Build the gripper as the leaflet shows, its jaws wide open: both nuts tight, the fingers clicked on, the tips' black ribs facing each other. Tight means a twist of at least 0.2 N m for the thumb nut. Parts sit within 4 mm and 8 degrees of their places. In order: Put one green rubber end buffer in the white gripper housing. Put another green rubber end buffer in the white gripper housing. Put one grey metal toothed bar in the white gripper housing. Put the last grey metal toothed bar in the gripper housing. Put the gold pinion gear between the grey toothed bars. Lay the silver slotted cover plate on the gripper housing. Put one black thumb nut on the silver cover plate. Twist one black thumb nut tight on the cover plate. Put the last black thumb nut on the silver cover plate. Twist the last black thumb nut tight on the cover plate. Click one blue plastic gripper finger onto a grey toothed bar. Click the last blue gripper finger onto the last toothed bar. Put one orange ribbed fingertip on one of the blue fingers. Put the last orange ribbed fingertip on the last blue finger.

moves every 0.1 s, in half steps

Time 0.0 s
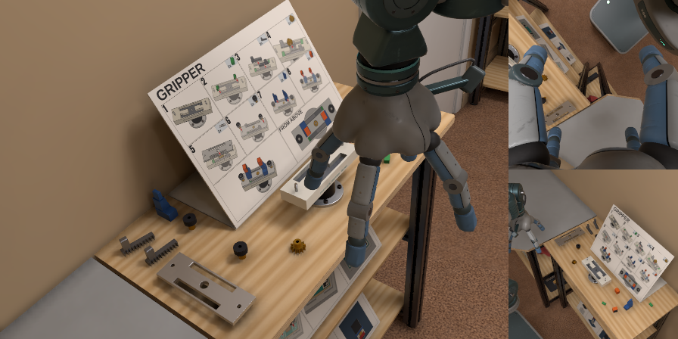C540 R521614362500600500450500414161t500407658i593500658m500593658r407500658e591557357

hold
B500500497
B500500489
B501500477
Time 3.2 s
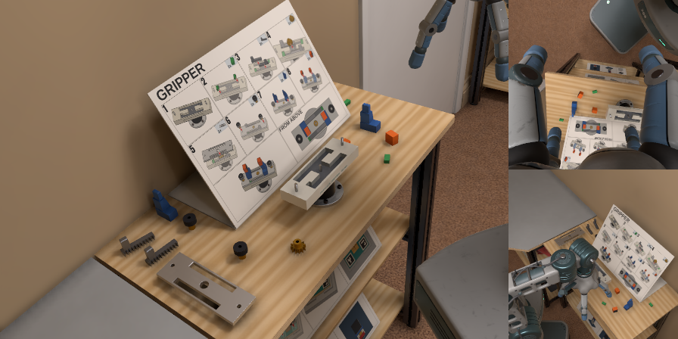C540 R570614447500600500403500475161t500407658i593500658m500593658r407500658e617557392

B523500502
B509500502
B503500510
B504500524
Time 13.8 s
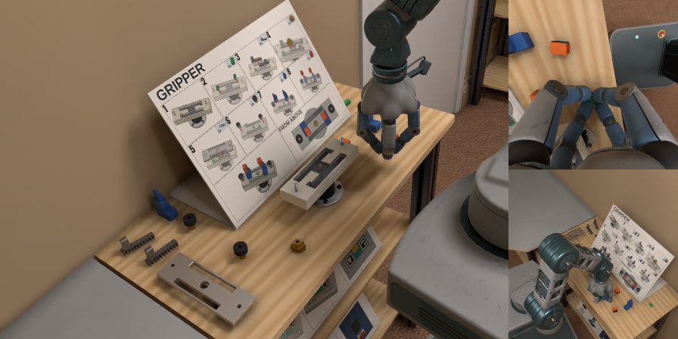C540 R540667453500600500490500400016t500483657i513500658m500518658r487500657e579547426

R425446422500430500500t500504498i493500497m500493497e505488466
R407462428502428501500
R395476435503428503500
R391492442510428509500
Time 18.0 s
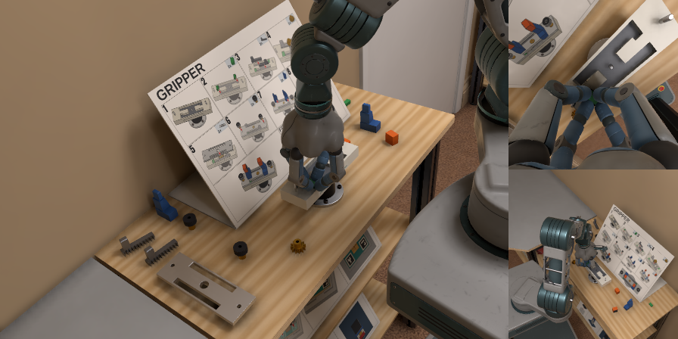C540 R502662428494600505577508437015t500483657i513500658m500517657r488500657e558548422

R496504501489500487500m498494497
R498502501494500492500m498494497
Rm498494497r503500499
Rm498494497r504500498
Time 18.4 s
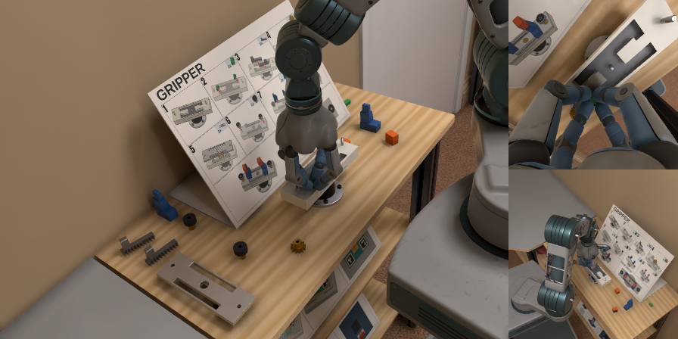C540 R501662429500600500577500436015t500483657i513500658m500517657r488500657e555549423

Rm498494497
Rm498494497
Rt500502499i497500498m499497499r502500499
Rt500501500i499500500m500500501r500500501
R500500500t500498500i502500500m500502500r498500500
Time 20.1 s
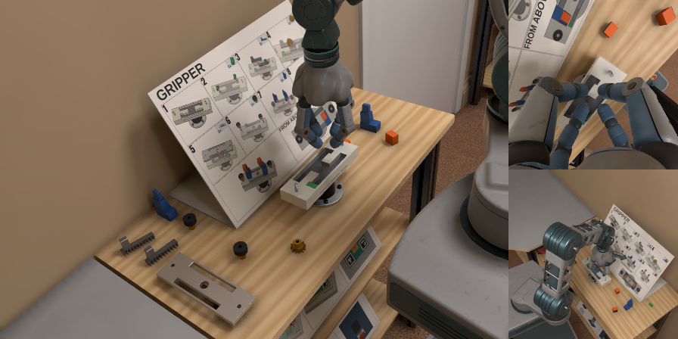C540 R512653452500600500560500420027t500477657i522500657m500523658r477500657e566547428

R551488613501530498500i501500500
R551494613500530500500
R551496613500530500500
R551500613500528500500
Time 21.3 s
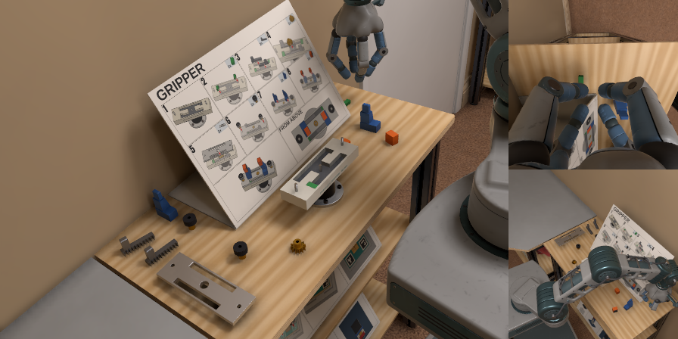C540 R535661515496600491507491401028t500477657i523500657m500524658r477500657e568563462

R482534528495512503500
R473534516495510503500
R472530505498508501500
R484518500
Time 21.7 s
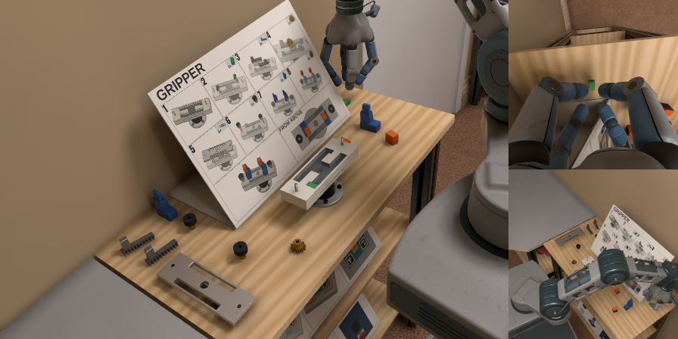C540 R530667518494599488500488401028t500477657i523500657m500524658r477500657e564570468

R494506498
hold
R500500500
hold
R498508499
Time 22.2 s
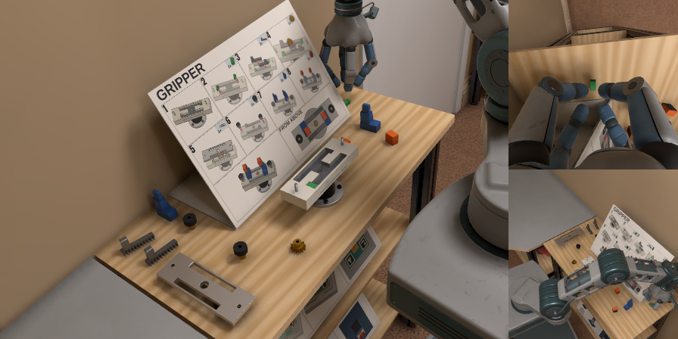C540 R530668518494599489500489401028t500477657i523500657m500524658r477500657e563570469

R499522498
R499534496500498500500
R499540496500496500500
R499538496
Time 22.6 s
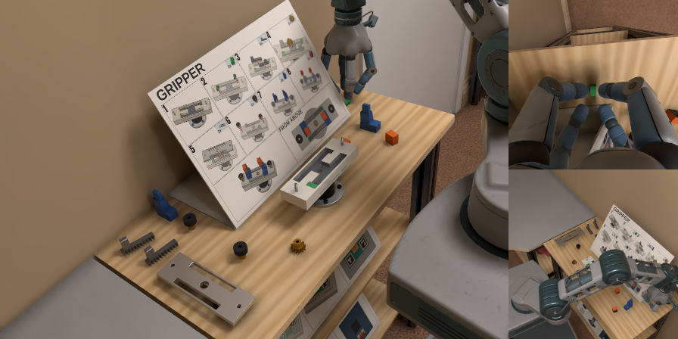C540 R530674517494599488502488401028t500477657i523500657m500524658r477500657e562573470

R497530497
R499520498
hold
hold
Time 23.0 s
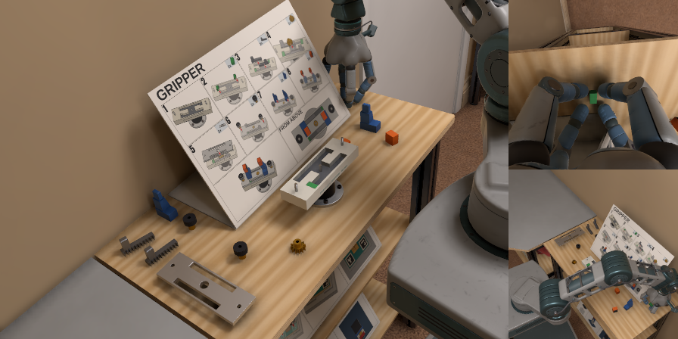C540 R529679517494599488502489401028t500477657i523500657m500524658r477500657e561575471

hold
Rt500504500i495500500m500495500r504500500
hold
Rt500504500i495500500m500495500r504500500
Rt500504500i495500500m500494500r504500500
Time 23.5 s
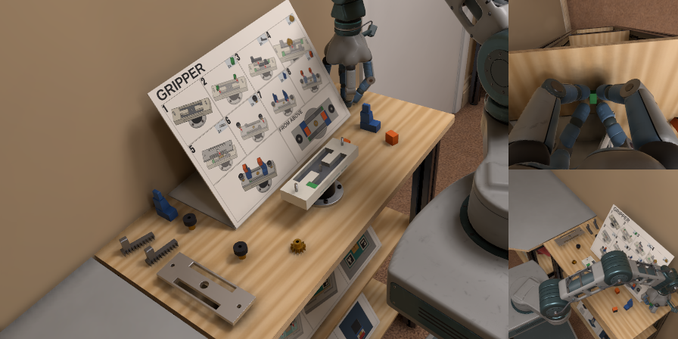C540 R529678517494599489502489401020t500481657i519500657m500519658r480500657e561575471

Rt500504500i495500500m500495500r504500500
Rt500504500i495500500m500494500r504500500
Rt500499500i500500499m500494500r505500500
Ri501500499m500499499
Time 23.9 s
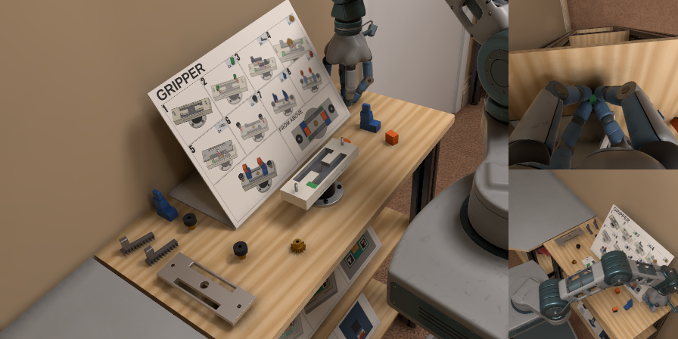C540 R529678517494599489502489401012t500483658i516500658m500514658r484500657e562574471

Rm500500499r505500500
Rr505500500
Rr506500500
Rr506500499
Rr507500499
R502502499500500500500t500503499i495500498m500495498r506500496
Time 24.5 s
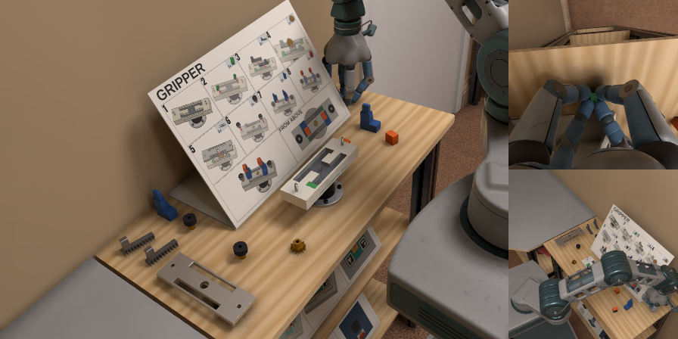C540 R529678517494599489502489401014t500482657i518500657m500514657r488500659e561574471

Rr506500496
Rt500503499r506500496
hold
Ri497500499
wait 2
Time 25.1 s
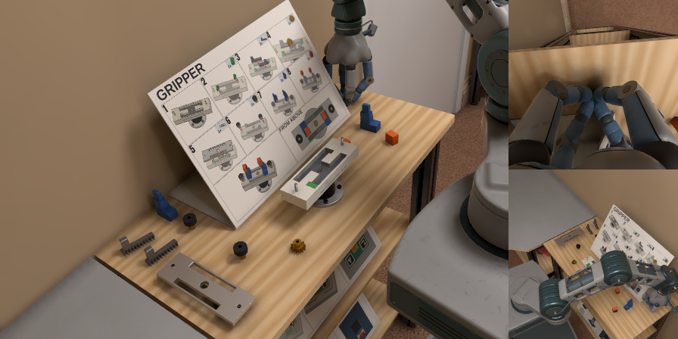C540 R529678517494599489502489401009t500484657i515500656m500512657r490500657e562574471

Ri498500499m500498499r504500498
Rt500498500i501500500m500502500r498500499
Rt500496501i505500501m500507501r492500500
Rt500495501i506500501m500508501r490500500
Ri506500502r491500501
Ri504500501
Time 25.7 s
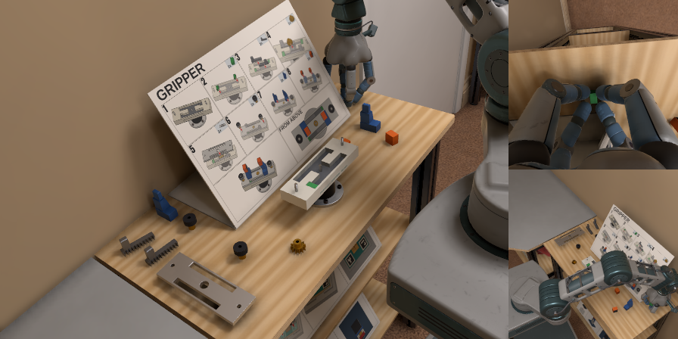C540 R530678517494599489502489401021t500480657i519500657m500519658r481500657e562574471

R500500500502500501500i501500500r498500500
R498502499505500497500
R498502499505500497500
hold
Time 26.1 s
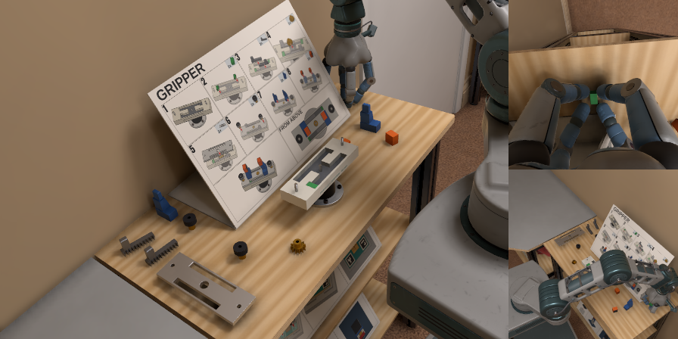C540 R529679517495599491502491400022t500479658i520500657m500520658r480500657e561574470

R502500501502500499500
hold
hold
Rt500505500i496500500m500496500r504500500
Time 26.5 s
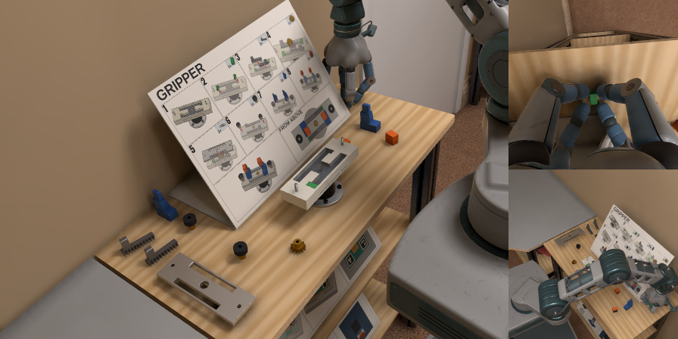C540 R529679517496600492502492400022t500479658i520500657m500520658r480500657e561573470

Rt500503499i496500498m500495498r505500498
Rt500504500i496500500m500496500r504500500
Rt500502499i497500499m500496498r503500499
R501502502t500503499i497500499r503500499
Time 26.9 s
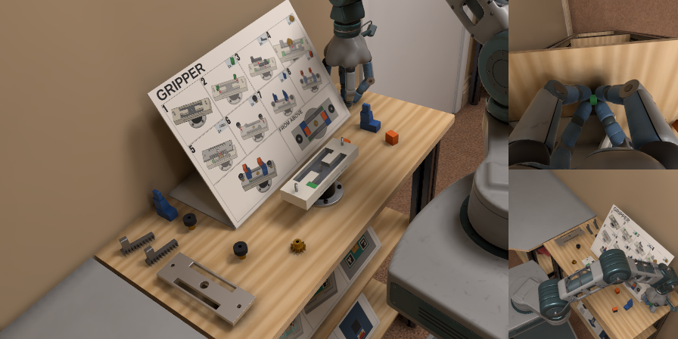C540 R529679517496600492502492400016t500482658i517500657m500517657r483500657e561573470

R509502513504500499500
R521502524507500496500
R527502532510500492500
R525502531512500493500t500501499i498500499r501500499
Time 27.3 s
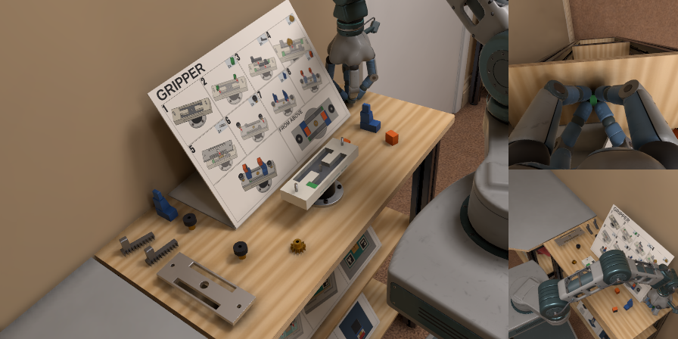C540 R532679520497600495502495400014t500483657i517500657m500516657r484500657e561574470

R515502521i499500500m500499500
Rt500498500i501500500m500501500r499500500
Rt500496500i504500500m500503500r497500500
Rt500494501i506500500m500505500r495500500
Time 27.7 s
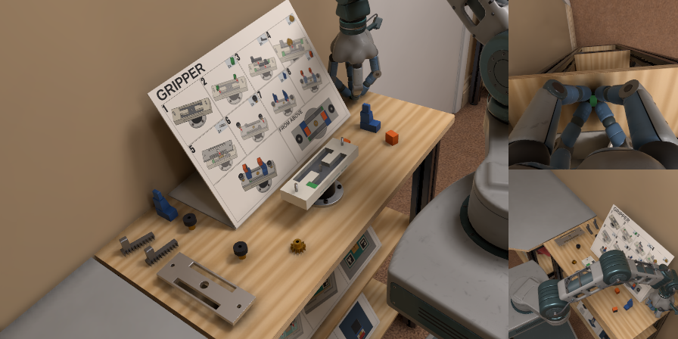C540 R535679524500600500502500400017t500482657i518500657m500518657r483500656e562574470

hold
R500502500m500504500
Rm500502500
Rt500499500r498500501
Ri501500501m500501501
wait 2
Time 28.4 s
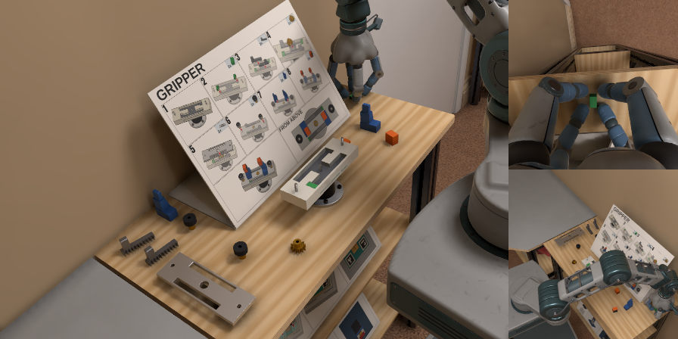C540 R535679524500600500502500400027t500477657i523500657m500523657r477500657e562574470

R500500500500514500500
R498500499500528500500
R499500498500536500500
R499498498500538500500
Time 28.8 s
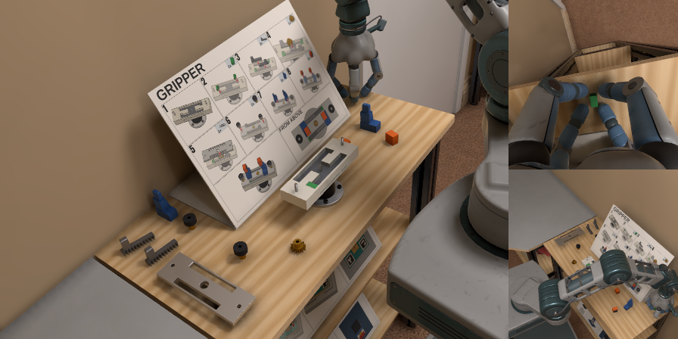C540 R535679524500600500486500401028t500477657i523500658m500523658r477500657e561574470

R501498498500538500500
R498500499500538500500
R499500498500538500500
R499500498500538500500e500502500
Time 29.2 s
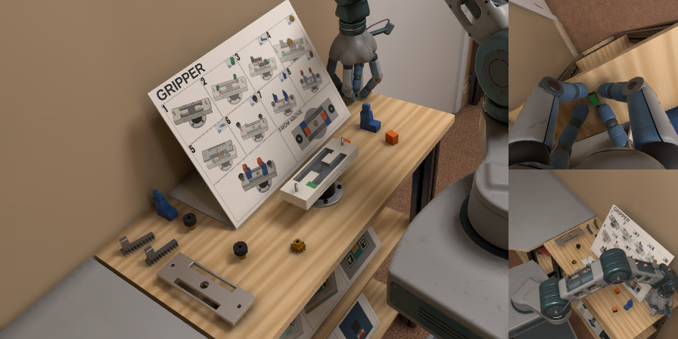C540 R535679523500600500459500409028t500477657i523500658m500523658r477500657e561573470

R499500498500538500500
R498500499500538500500
R498502499500530500500
R500506500500520500500
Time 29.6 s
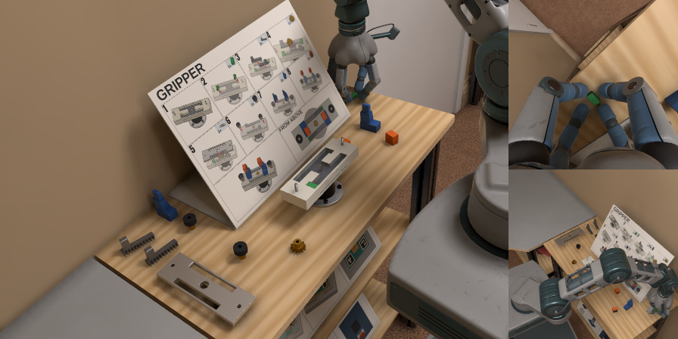C540 R534679523500600500436500423028t500477657i523500658m500523658r477500657e560573470

R500504500500510500500
R500504500
Ri501500500
Rm500501500
hold
R500502500
R500500500
R500498500500502500500
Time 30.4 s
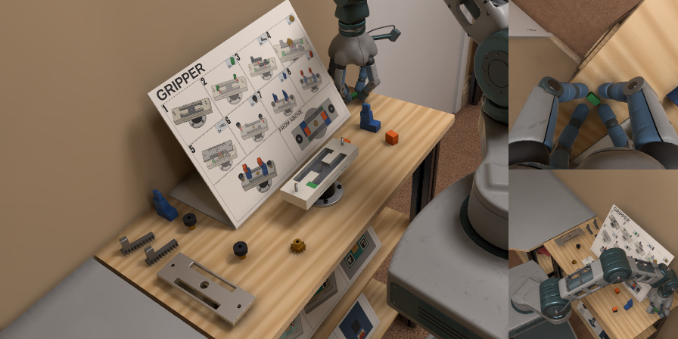C540 R534679523500600500433500426028t500477657i523500657m500523657r477500657e560573470

R500498500500508500500
R500498500500510500500
hold
hold
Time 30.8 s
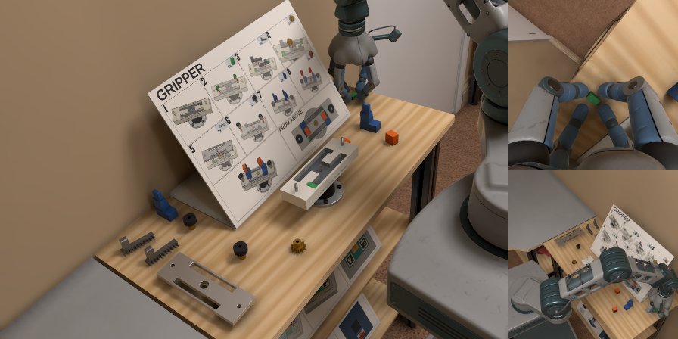C540 R534679523500600500429500429028t500477657i523500657m500524657r477500657e560572470

hold
Rt500505500i496500500m500495500r504500500
hold
Rt500505500i495500500m500495500r505500500
Rt500505500i495500500m500495500r505500500
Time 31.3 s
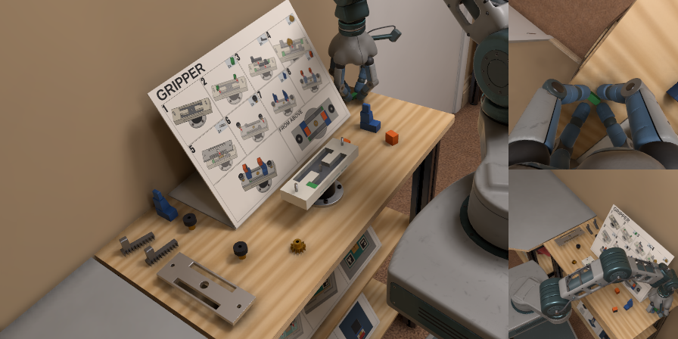C540 R534679523500600500429500429019t500481657i520500657m500520657r481500657e560572470

Rt500505500i495500500m500495500r505500500
Rt500500499i495500500m500500499r505500500
Rt500499499i495500500m500500499r505500500
R500502500i495500500r505500500
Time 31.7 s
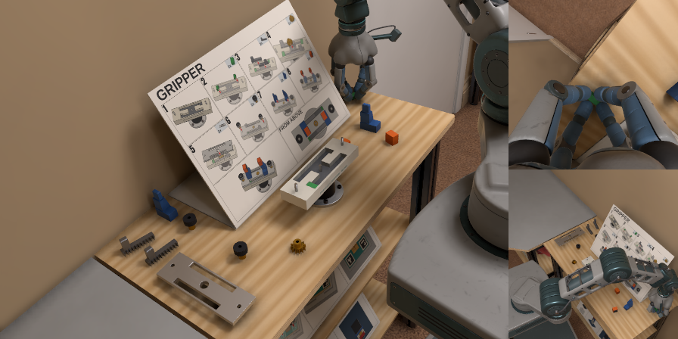C540 R534679523500600500429500429018t500482657i514500657m500519658r486500657e560572470

Ri495500500r502500500
Rt500503499i496500498m500495498r504500498
Rt500504498i494500496m500493497r506500496
hold
Rt500502499i496500497m500496498r504500497
Rr504500498
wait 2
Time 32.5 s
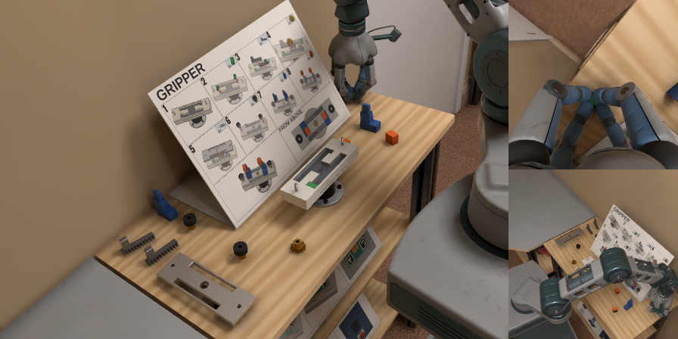C540 R534679523500600500429500429016t500483657i513500657m500518657r487500657e560572470

R504482493500502500500
R510460484500506500500
R515442458500520500500
R514434431498534499500
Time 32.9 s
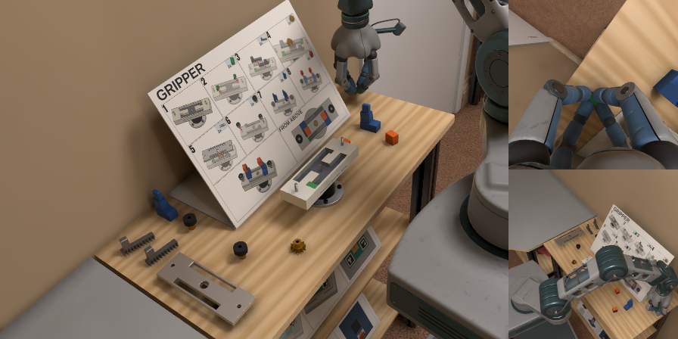C540 R536672519500600501425500434016t500483657i513500657m500518657r487500657e563566465

R502434407498546499500m500495498
R488440396498556499500t500503499r505500498
R473450390498562499500m500494498
R461456388498564499500
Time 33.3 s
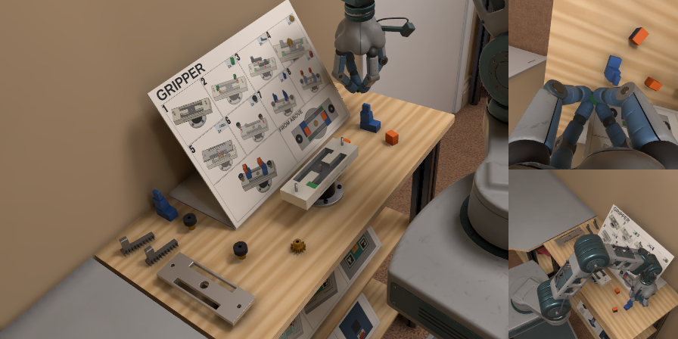C540 R534660499500600501406500467016t500483657i513500657m500518657r487500657e567553449

R453466388498566499500r505500497e506468431
R448474389496568499500
R445486388495570497500
R438494391493570494500
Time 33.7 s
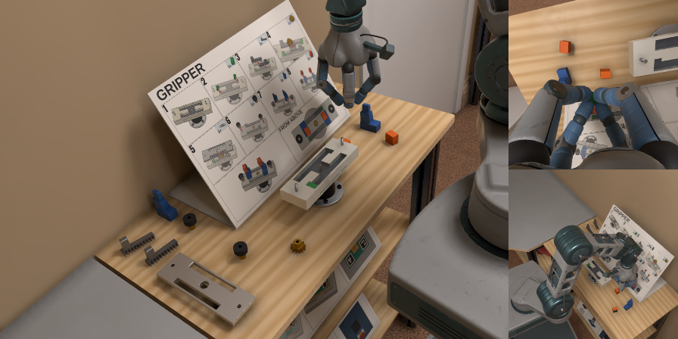C540 R524654476501600500401501515016t500483657i513500657m500518657r488500657e567547435

R437508394491568487500
R443518402490564483500
R458530423491552485500
R474532448496536491500
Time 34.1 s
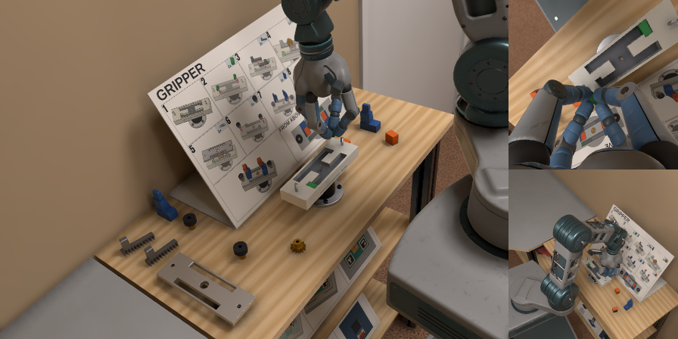C540 R513657456509599493418512557016t500483657i513500657m500518657r488500657e556547432

R490524475499518498500
R496514491
hold
hold
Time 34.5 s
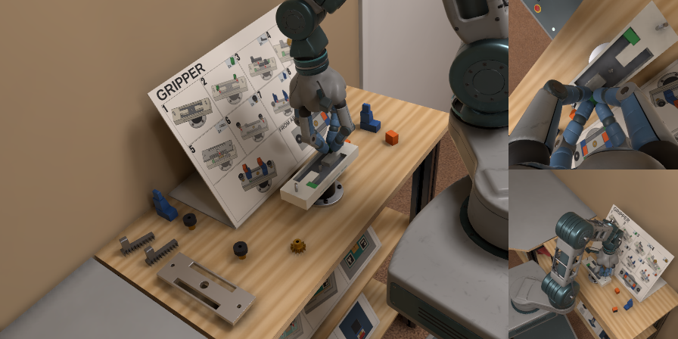C540 R512661452510599492423513563016t500483657i513500657m500518657r488500657e552547433

Rm501494497r504500499
hold
hold
R499504502
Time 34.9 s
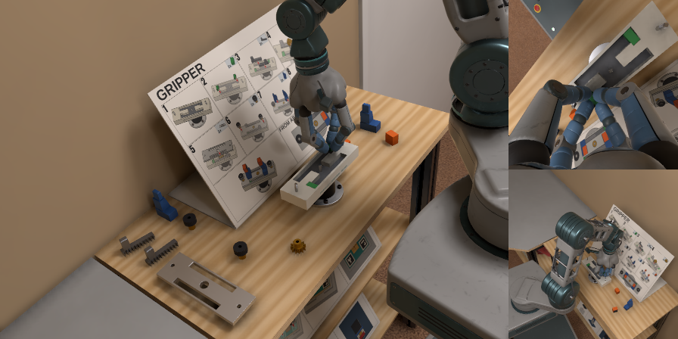C540 R512661452510599492423513563016t500483657i513500657m500517657r488500657e552547433

R499508502500502500500
R500508500
R500506500
hold
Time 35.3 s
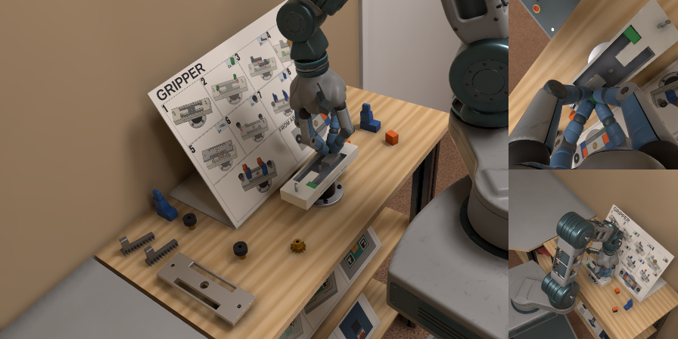C540 R512662453510599492424513563016t500483657i513500657m500517657r488500657e551548433

hold
hold
R501500504
R500500506
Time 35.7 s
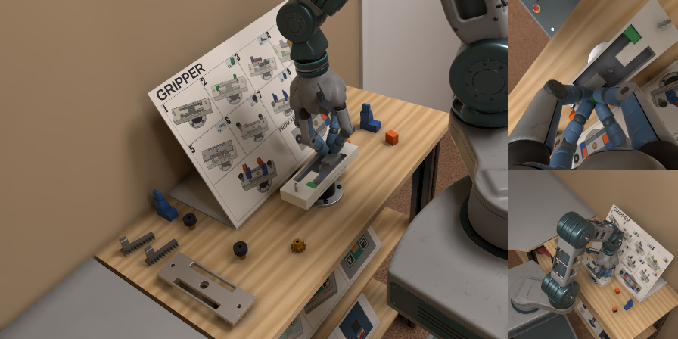C540 R511662453510599492424513563015t500483657i513500657m500517657r488500657e551548434

R500500506
Rt500504498m501494497
hold
hold
